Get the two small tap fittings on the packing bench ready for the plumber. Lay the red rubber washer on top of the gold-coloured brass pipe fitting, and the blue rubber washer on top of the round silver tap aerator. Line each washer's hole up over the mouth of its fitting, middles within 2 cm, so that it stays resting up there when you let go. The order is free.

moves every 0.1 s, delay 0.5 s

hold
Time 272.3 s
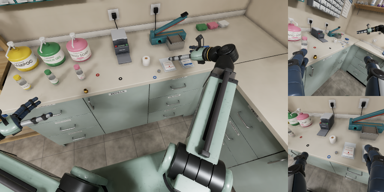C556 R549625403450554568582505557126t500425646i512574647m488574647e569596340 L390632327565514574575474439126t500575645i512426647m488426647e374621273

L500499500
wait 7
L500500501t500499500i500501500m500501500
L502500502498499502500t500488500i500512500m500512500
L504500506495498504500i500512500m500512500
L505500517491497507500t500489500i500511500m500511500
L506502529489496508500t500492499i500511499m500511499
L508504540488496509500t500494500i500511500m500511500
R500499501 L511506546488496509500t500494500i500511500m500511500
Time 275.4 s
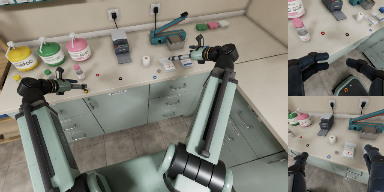C556 R549624403450554568582505557126t500425646i512574647m488574647e569596340 L416648372534571561593484466033t500529630i512478631m488478631e407607312

L502521547488496510500t500500501i500499500m500499500
L502522547488496511500i500499500m500499500
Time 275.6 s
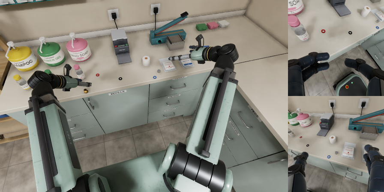C556 R549624403450554568582505557126t500425646i512574647m488574647e569596340 L418652378529577556594487469030t500526630i512479631m488479631e411606319

L501523547487495511500
L501524546487495510500
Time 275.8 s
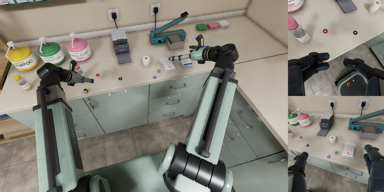C556 R549624403450554568582505557126t500425646i512574647m488574647e569596340 L419655386523583551596490473026t500523629i512479630m488479630e414606329

L500526545488495510500
L500527543488496510500t500500499
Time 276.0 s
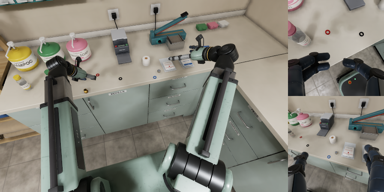C556 R549624403450554568582505557126t500425646i512574647m488574647e569596340 L419659394517588545597494476025t500522629i512480630m488480630e416607339

L499528539491497508500
L499528533494498505500
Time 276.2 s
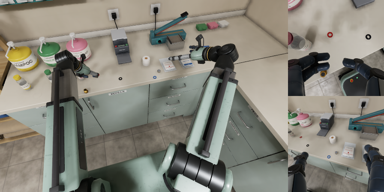C556 R549624403450554568582505557126t500425646i512574647m488574647e569596340 L419662399512590541597497478026t500522630i512479630m488479630e419608350

L498525524
L499521515
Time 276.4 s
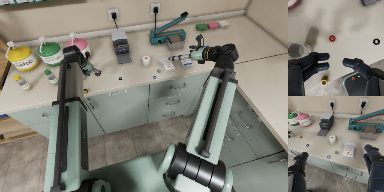C556 R549624403450554568582505557126t500425646i512574647m488574647e569596339 L420667409504595532598502481026t500522630i512479630m488479630e422609362

L499513508
hold
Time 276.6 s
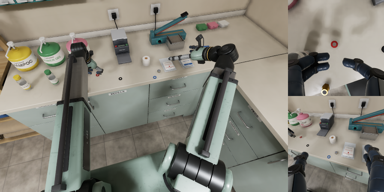C556 R549624403450554568582505557126t500425646i512574647m488574647e569596339 L419672416498597526598507483026t500522630i512479630m488479630e425612373

hold
hold
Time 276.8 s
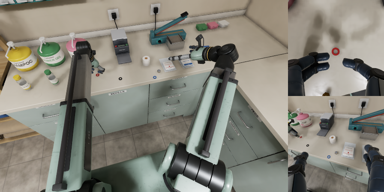C556 R549625403450554568582505557126t500425646i512574647m488574647e569596339 L419677421495597522598509484026t500522629i512479630m488479630e426616381

hold
hold
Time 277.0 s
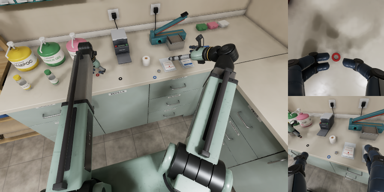C556 R549624403450554568582505557126t500425646i512574647m488574647e569596339 L419680424495597522598509484026t500522629i512479630m488479630e426619385

hold
L499499499
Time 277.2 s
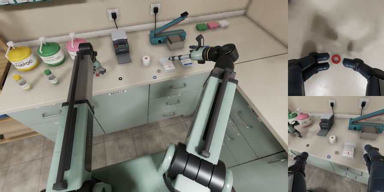C556 R549624403450554568582505557126t500425646i512574647m488574647e569596339 L419681424495597522598509484026t500522629i512479630m488479630e426620386

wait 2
L499500500
L499502501
L499505501
L500506501
L500507501
L500506501
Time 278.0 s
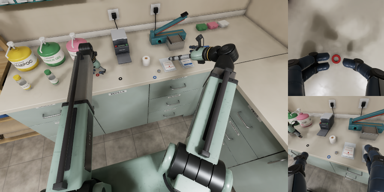C556 R549624403450554568582505557126t500425646i512574647m488574647e569596339 L419681424495597522598509484026t500522629i512479630m488479630e426620386

L499507501
L499506501
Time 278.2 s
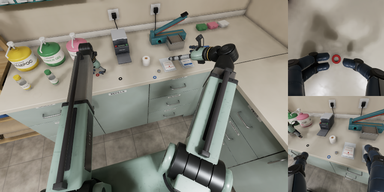C556 R549624403450554568582505557126t500425646i512574647m488574647e569596339 L419682424495597522598509484026t500522629i512479630m488479630e426621386

L499507500
L500506500
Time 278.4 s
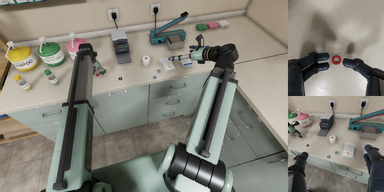C556 R549624403450554568582505557126t500425646i512574647m488574647e569596339 L419683424495597522598509484026t500522629i512479630m488479630e426622386

L500507500
L500499500t500500501
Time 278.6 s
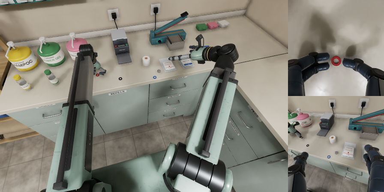C556 R549624403450554568582505557126t500425646i512574647m488574647e569596339 L419684425495597522598509484026t500522629i512479630m488479630e426623386

hold
Lt500501502
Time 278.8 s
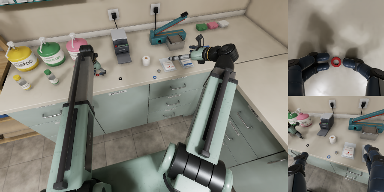C556 R549624403450554568582505557126t500425646i512574647m488574647e569596339 L419685425495597522598509484026t500522629i512479630m488479630e426624386

hold
hold
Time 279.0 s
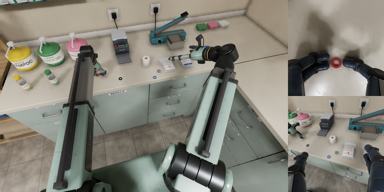C556 R549624403450554568582505557126t500425646i512574647m488574647e569596339 L419686425495597522598509484026t500522628i512479630m488479630e426624386

hold
Lt500501501
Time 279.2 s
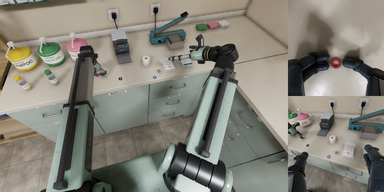C556 R549624403450554568582505557126t500425646i512574647m488574647e569596340 L419686425495597523598509484025t500522628i512479630m488479630e426625387

hold
hold
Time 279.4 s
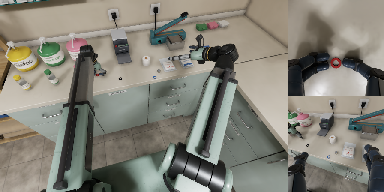C556 R549625403450554568582505557126t500425646i512574647m488574647e569596339 L419686425495597522598509484025t500522629i512479630m488479630e426624386

Lt500496500i500505500m500505500
hold
Lt500496500
L499500499t500497500i500505500m500505500
Lt500497500i500505500m500505500
hold
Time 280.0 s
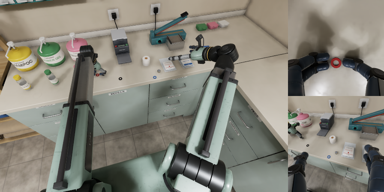C556 R549624403450554568582505557126t500425646i512574647m488574647e569596340 L419686425495597522598509484025t500522629i512479630m488479630e426624387

Lt500502500i500505500m500499500
L500501500i500505500
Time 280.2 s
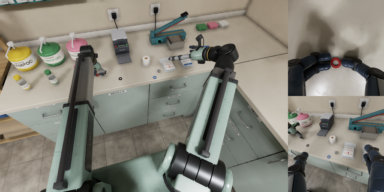C556 R549624403450554568582505557126t500425646i512574647m488574647e569596340 L419686425495597522598509484019t500519629i512483630m488482630e426624387

Li500505500
Li500505500m500499500
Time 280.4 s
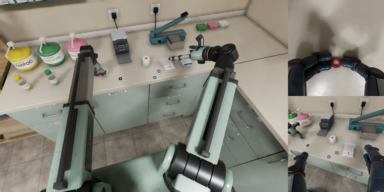C556 R549624403450554568582505557126t500425646i512574647m488574647e569596339 L419686425495597522598509484016t500518629i512485630m488484631e426624386

Li500505500
L499501500t500497500i500500499m500501500
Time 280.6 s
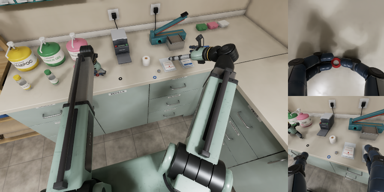C556 R549624403450554568582505557126t500425646i512574647m488574647e569596340 L419686425495597522598509484014t500518630i512487630m488484631e426624386

Lt500496499i500500499m500503499
Lt500495499i500500499
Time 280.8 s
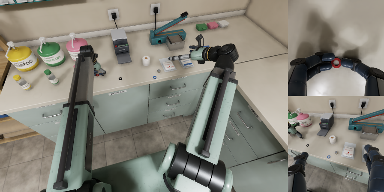C556 R549624403450554568582505557126t500425646i512574647m488574647e569596339 L419686425495597522598509484014t500518629i512490630m488484630e426624386

hold
hold
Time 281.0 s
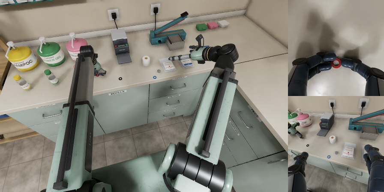C556 R549624403450554568582505557126t500425646i512574647m488574647e569596340 L419686425495597522598509484013t500519629i512493630m488484630e426624386

L499496500t500497499
L499491499
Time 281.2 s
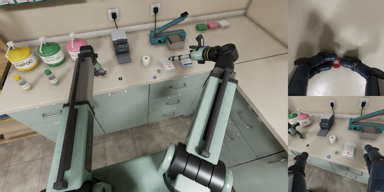C556 R549624403450554568582505557126t500425646i512574647m488574647e569596340 L419686425495597522598509484011t500518629i512494630m488484630e426624386

L500484492
L502478483500499501500m500504499
L504476466500498501500t500498499
L505477451500496500500
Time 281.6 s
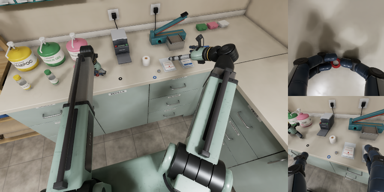C556 R549624403450554568582505557126t500425646i512574647m488574647e569596340 L419686425495597522598509484010t500517629i512494629m488484630e426624387

L505480439500495500500
L502483435500494500500
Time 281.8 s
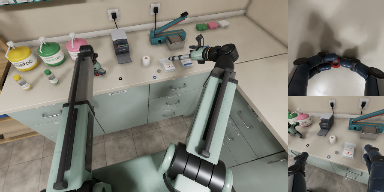C556 R549625403450554568582506557126t500425646i512574647m488574647e569596339 L419685425495597522598509484010t500517629i512494629m488483631e426624386

L497488434500495500500
L491491440500495500500
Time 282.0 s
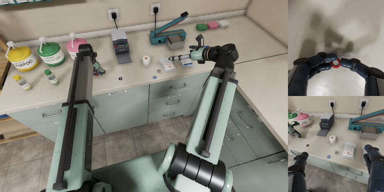C556 R549624403450554568582505557126t500425646i512574647m488574647e569596339 L419681422494597522598510485010t500516629i512494629m488483631e426621384

L480496467500495500500
L472501498499495500500
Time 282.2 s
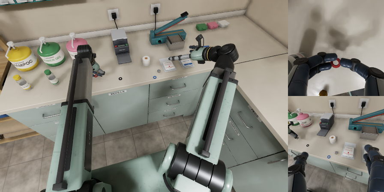C556 R549624403450554568582506557126t500425646i512574647m488574647e569596339 L420677413493597522599510487010t500517629i512494629m488484631e428618377

L471507518
L477510522499498500500
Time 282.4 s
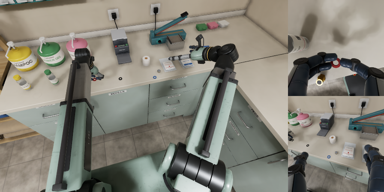C556 R549624403450554568582505557126t500425646i512574647m488574647e569596340 L420675402492597523599510490010t500517629i512494629m488484631e429615367

L487508515
hold
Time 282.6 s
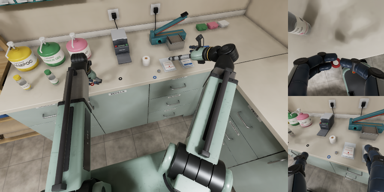C556 R549624403450554568582505557126t500425646i512574647m488574647e569596340 L418673392492597523599510493010t500517629i512494629m488484631e428614356

L498501502
hold
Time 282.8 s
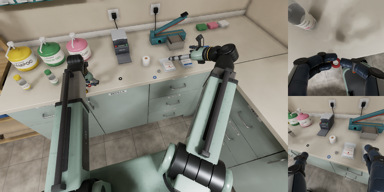C556 R549624403450554568582505557126t500425646i512574647m488574647e569596340 L414674393491597522599510496010t500517629i512494629m488484631e426614354

hold
L498500493
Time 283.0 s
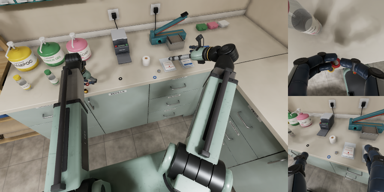C556 R549624403450554568582505557126t500425646i512574647m488574647e569596339 L410675396491597521599510497010t500517629i512494629m488484631e422615358

L496501485
L494502479
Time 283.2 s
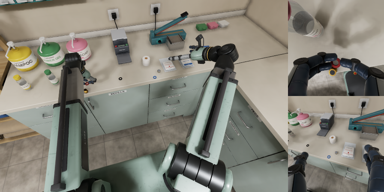C556 R549624403450554568582505557126t500425646i512574647m488574647e569596339 L409676397491597521599510497010t500517629i512494629m488484631e421616360

L494504478
L495506482
L496509487
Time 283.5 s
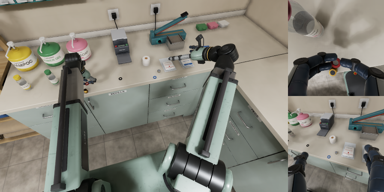C556 R549624403450554568582505557126t500425646i512574647m488574647e569596340 L409676397491597522599510497010t500517629i512494629m488484631e421616360

L498508493
L499507497
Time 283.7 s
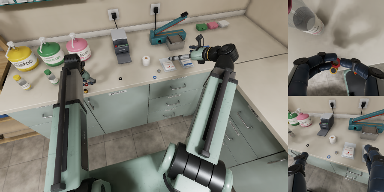C556 R549624403450554568582505557126t500425646i512574647m488574647e569596339 L408677395491597522599510497010t500517629i512494629m488484631e420616358

hold
L500502500
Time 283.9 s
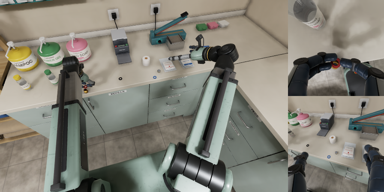C556 R549624403450554568582505557126t500425646i512574647m488574647e569596340 L407677391491597522599510497010t500517629i512494629m488484631e420617355

hold
hold
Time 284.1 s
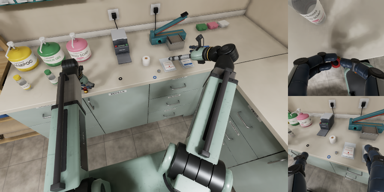C556 R549624403450554568582505557126t500425646i512574647m488574647e569596340 L407679389491597522599510497010t500517629i512494629m488484631e419618352

hold
Lt500499499
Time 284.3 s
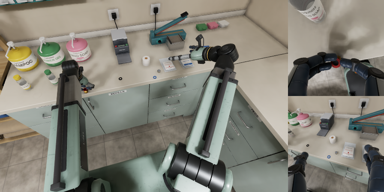C556 R549624403450554568582505557126t500425646i512574647m488574647e569596340 L407680389491597522599510497010t500517629i512494629m488484631e419619351

Lt500499500m500501500
Lt500501500i500499500m500499500
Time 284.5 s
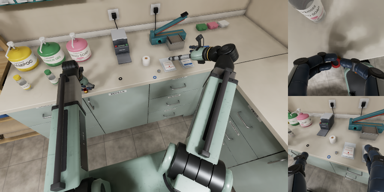C556 R549624403450554568582505557126t500425646i512574647m488574647e569596340 L407680389491597522599510497010t500517629i512494629m488484631e419619351

Lt500503500i500496500m500496500
Lt500506500i500494500m500494500
Li500486501m500493500
Lt500503500m500498500
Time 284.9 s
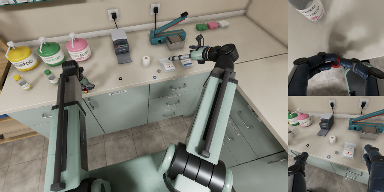C556 R549624403450554568582505557126t500425646i512574647m488574647e569596340 L407680389491597522599510497010t500517629i512494629m488484631e419619352

hold
hold
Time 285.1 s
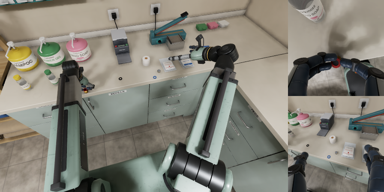C556 R549624403450554568582505557126t500425646i512574647m488574647e569596340 L407680389491597522599510497011t500517629i512494629m488483631e419619352

Li500498500
hold
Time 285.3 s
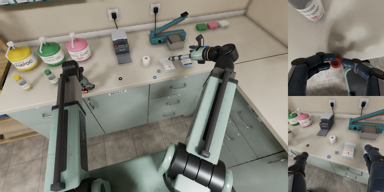C556 R549624403450554568582505557126t500425646i512574647m488574647e569596340 L407680389491597522599510497016t500519629i512492629m488481631e419619352

hold
hold
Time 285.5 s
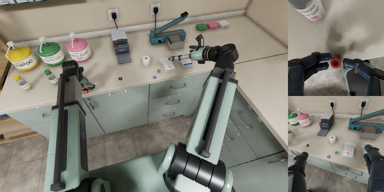C556 R549624403450554568582505557126t500425646i512574647m488574647e569596340 L407680389491597522599510497024t500522629i512484630m488478631e419619352

hold
hold
hold
